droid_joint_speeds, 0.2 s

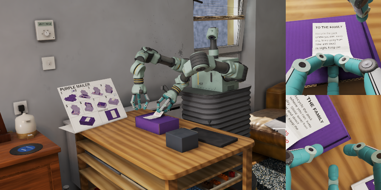R joints 114 14 -122 74 -85 87 -98, 579 -98 863, 0 0 -100, 52 -85 0, 37, tips 0 -27 145, 23 13 145, -22 13 146. L joints 109 6 -118 127 -164 99 36, 493 -17 837, 74 -8 -67, 24 -90 37, 0, tips 0 9 146, 6 -2 145, -7 -5 145. Torso joints 205. Base. Camera 1606 1416 1312, -56 -81 -20, -81 58 -6

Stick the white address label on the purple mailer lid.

[-0.15, -0.42, 0.11, -0.18, 0.00, -0.05, 0.30, 0.86, 0.000, 0.019, -0.005, -0.019, -0.013, -0.006, 0.017, -0.010, -0.010, 0.00, -0.01, 0.00, 0.00, 0.00, 0.00, 0.00, 1.00, 0.000, 0.000, 0.000, 0.000, 0.000, 0.000, 0.000, 0.000, 0.000, 0.000, 0.000, 0.000, 0.00]
